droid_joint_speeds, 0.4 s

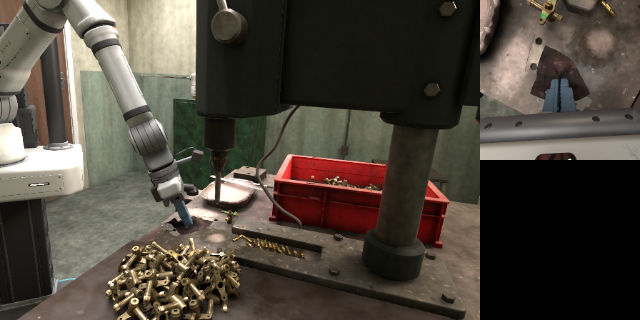R joints -46 43 109 54 14 98, 435 448 12, 9 38 -92, 97 -25 0, 2. Torso joints 451. Camera 1141 238 364, -87 43 -26, 43 90 5

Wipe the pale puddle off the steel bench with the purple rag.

[0.12, -0.04, 0.11, 0.24, 0.01, -0.36, 0.95, 0.000]
